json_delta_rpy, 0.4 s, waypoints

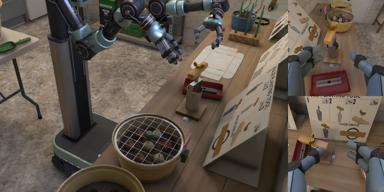R 603 -174 317, 72 18 -67, 24 -97 0, 45, tips 0 -32 145, 12 30 146, -12 31 146. L 627 83 270, 7 -86 -50, -100 -7 -2, 55, tips 0 36 145, 12 -36 147, -12 -36 147. Base. Camera 935 -1042 804, -38 71 -59, 87 49 4

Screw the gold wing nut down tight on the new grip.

{"done": true}
